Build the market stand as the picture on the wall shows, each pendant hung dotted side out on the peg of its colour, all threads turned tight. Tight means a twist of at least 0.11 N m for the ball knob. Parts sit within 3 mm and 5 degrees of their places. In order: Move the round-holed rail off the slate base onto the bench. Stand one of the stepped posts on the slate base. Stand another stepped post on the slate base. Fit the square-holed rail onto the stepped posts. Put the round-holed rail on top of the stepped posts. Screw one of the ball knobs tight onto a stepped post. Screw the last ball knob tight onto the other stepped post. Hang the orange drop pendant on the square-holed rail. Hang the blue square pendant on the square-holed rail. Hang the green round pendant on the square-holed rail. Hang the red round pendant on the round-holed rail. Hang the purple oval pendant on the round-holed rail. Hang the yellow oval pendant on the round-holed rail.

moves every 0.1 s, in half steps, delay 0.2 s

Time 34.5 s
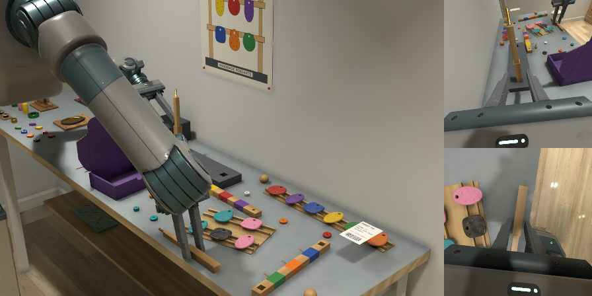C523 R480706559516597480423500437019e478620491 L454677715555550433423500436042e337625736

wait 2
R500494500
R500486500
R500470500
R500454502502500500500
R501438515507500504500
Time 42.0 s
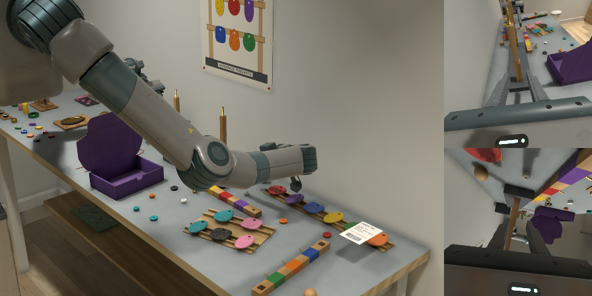C523 R510680641438534570428509432042e488636542 L454677715555550433423500436042e337625736

R531502351496456434500
R528504355495456431500
R527504357495456431500
R527504359497454432500
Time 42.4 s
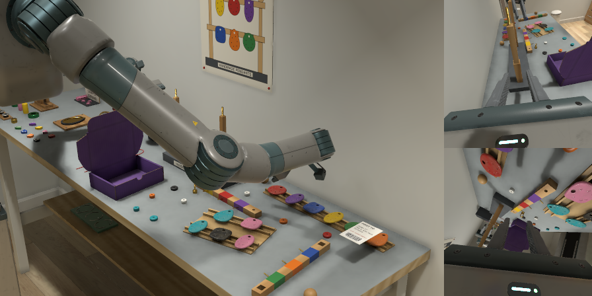C523 R516680617440558555453530417042e493627526 L454677715555550433423500436042e337625736

R529504361497454432500
R530504363497454432500
R530502365497456432500
R531502368497456432500e468422386
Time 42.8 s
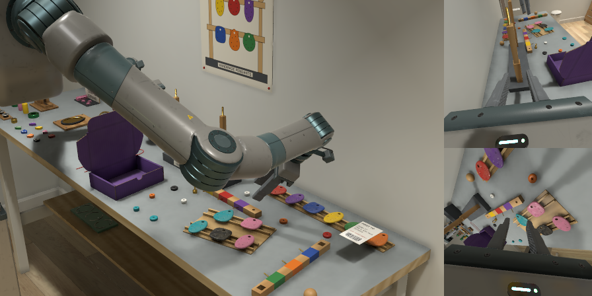C523 R522681593456581540491540409042e492617508 L454677715555550433423500436042e337625736

R533502368497456432500
R535504370495456431500
R536506373495456431500
R537508377496456434500
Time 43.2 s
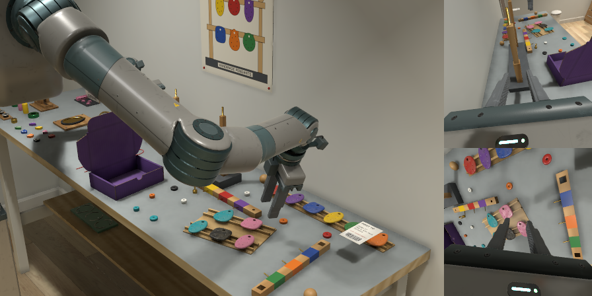C523 R528682570483594530531534411042e487604487 L454677715555550433423500436042e337625736

R537516389497458438500
R535524405496462442500
R531534433498470454500
R528538457499478467500
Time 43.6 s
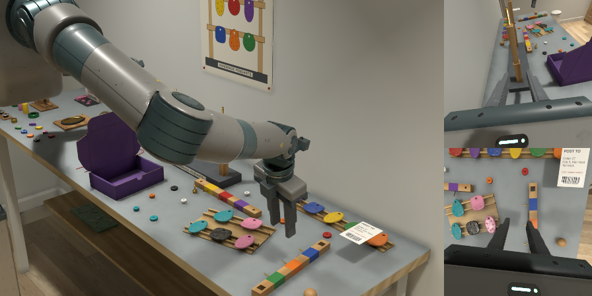C523 R535684550513595527562514422042e479586471 L454676715555550433423500436042e337625736

R523538480500488482500
R515536495500494490500
R507528504
R503518505
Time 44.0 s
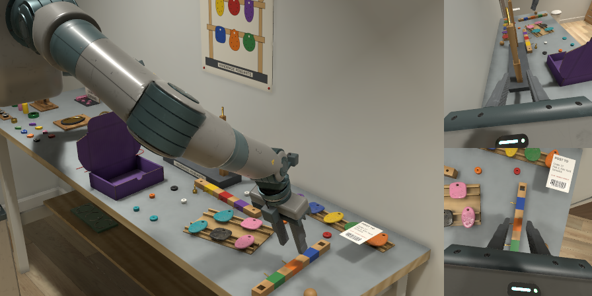C523 R540691542527592530572501431042e476582467 L455677715555550433423500436042e337625736

hold
hold
hold
hold
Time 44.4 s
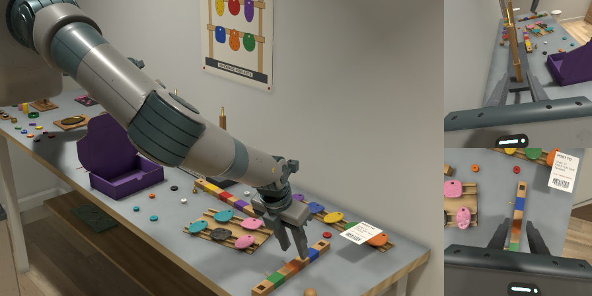C523 R541694543528591530573500431042e476586468 L455677715555550433423500436042e337625736

hold
hold
R498498502
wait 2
R500502502
R501508504
R505518507
R508526510
R510534512
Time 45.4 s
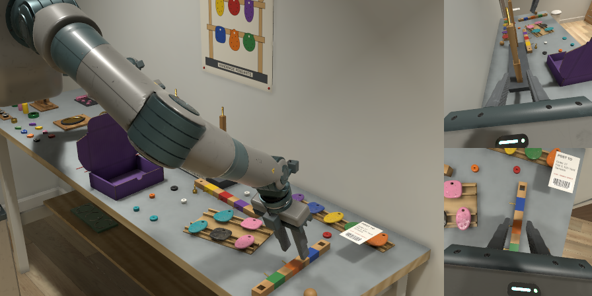C523 R541695544528591530573500431042e476587469 L455677715555550433423500436042e337625736

R511536515498502498500
R510534512
R508528510
R505518505500500500500
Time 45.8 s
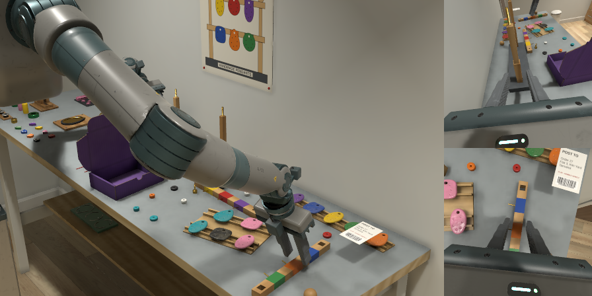C523 R543700546528591529573500431042e476594471 L455677715555550433423500436042e337625736

R503512505
hold
hold
hold
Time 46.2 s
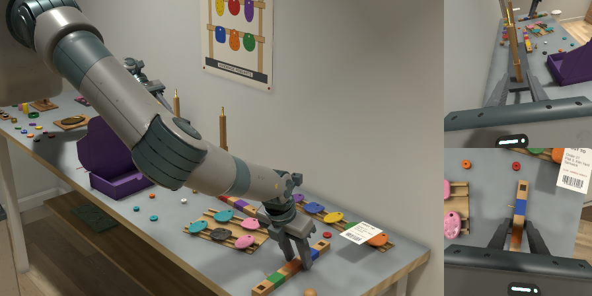C523 R544705547528591529572500431042e476598473 L455677715555550433423500436042e337625736

R498498500500500500475
hold
hold
hold
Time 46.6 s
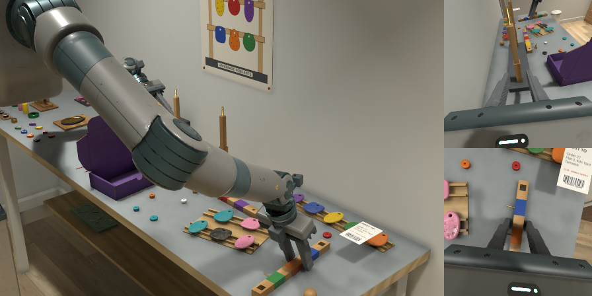C523 R544705547528591529572500431038e476599474 L455677715555550433423500436042e337625736

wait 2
R498492500
R496482499
R496466501
R495452503
R494432511502498498500
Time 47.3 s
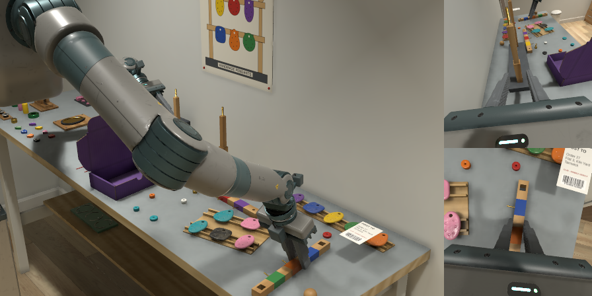C523 R544704547528591529572500431025e476598474 L455677715555550433423500436042e337625736

R488418526506496499500
R476410552512492501500
R464412580518488500500
R451418610523482499500
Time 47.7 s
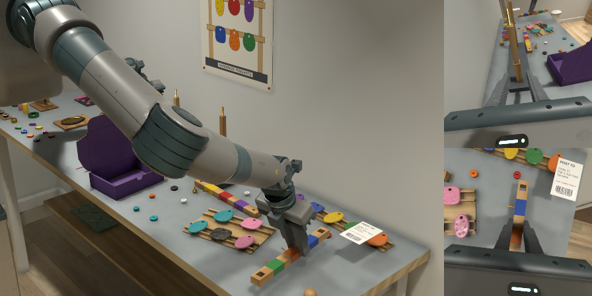C523 R543695549528591530573500431025e477591471 L455677715555550433423500436042e337625736

R443426631527480498500
R437432646531478499500
R434438651533478499500
R433440653533478497500e504564529
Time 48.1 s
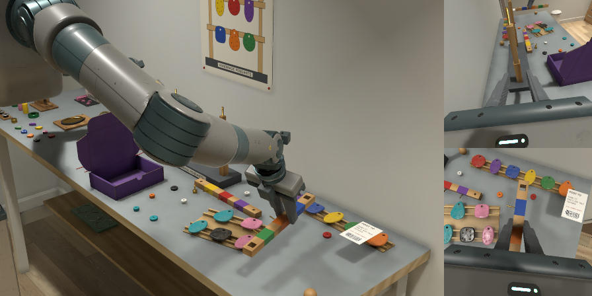C523 R536681565526587543578507438025e478587470 L455677715555550433423500436042e337625736

R432442653533478497500
R430442652534478495500
R428442650534476495500
R428440650536476494500e516566557
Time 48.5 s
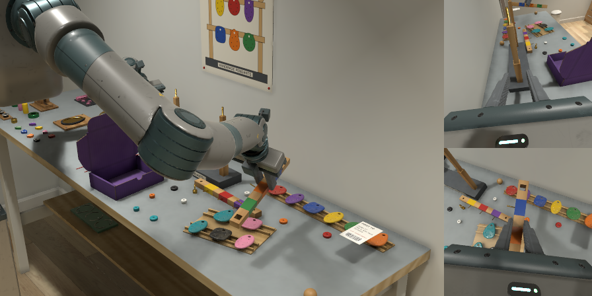C523 R525671591520577561586517451025e479596475 L455677715555550433423500436042e337625736

R426438650536476494500e534542561
R425434647537474492500e551518566
R426430639537472492500e564498571
R436436615530472492500e563486565
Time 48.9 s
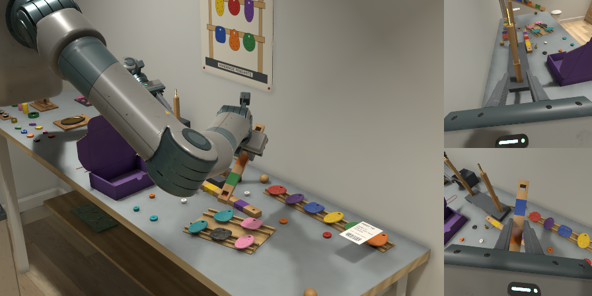C523 R513661617512562577592522467025e481607483 L455677715555550433423500436042e337625736

R448446589524474493500e555484557
R458454571518476494500e556470553
R462456563516476493500e563452557
R468462554511478494500e571430559
